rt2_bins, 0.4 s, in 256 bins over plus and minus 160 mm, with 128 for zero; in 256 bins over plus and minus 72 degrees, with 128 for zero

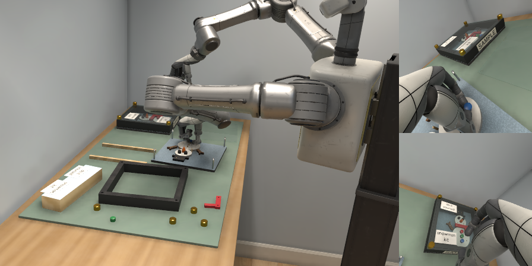R 699 -187 210, 0 0 -100, 99 -10 0, 14, tips 16 30 122, 18 72 124, 6 47 80, -11 44 71. L 581 -85 28, -1 -12 -99, -99 10 0, 1, tips 18 -38 122, 19 -64 123, 7 -47 73, -11 -45 64. Base. Camera -131 1250 635, 42 -84 -35, -88 -47 6

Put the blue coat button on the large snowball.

0 128 128 128 128 128 128 222 128 128 128 128 128 128 128 128 128 128 128 128 128 128 128 128 128 128 249 128 131 129 128 125 129 128 128 128 128 128 128 128 128 128
